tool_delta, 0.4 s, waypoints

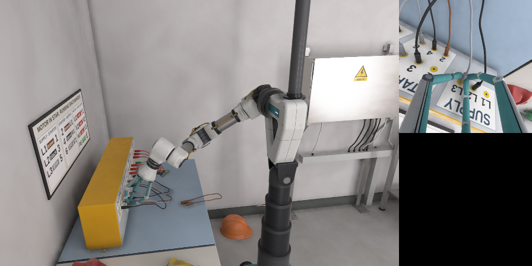R -325 697 996, -56 83 -4, 7 0 -100, 7, tips 0 -15 199, 6 5 197, -5 5 197. Base. Camera 1675, -1 36 93, 100 3 0

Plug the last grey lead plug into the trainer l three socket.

R496500501500500500518t501530487i477479486m520479487 B500500500
